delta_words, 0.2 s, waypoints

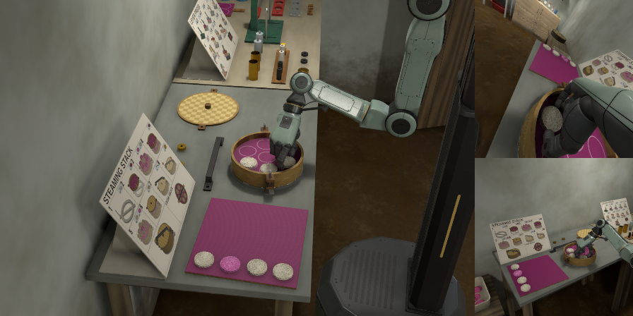R 159 1160 1536, 0 100 0, -48 0 -88, 36, tips 20 19 137, 20 94 138, 8 53 79, -13 50 71. Base. Camera 1214, 0 60 80, 100 0 0

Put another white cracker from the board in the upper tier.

R up 4 open 1t500498502i500502501m500499507r500499505 B500500500
